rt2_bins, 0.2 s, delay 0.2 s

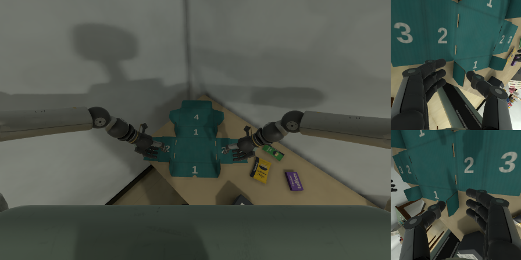R 419 -174 106, 1 50 -86, -3 -86 -50, 40, tips 0 -30 144, 23 28 147, 0 28 146, -23 28 146. L 430 177 107, -2 -51 -86, -2 -86 51, 40, tips 0 30 145, 23 -28 146, 0 -28 146, -23 -28 146. Base. Head 0 57. Camera 125 0 774, 54 0 -84, 0 -100 0

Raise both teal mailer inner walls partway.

0 144 100 113 128 128 128 175 128 128 128 128 128 128 128 128 128 128 128 128 145 155 113 128 128 128 174 128 128 128 128 128 128 128 128 128 128 128 128 128 128 128 128 128
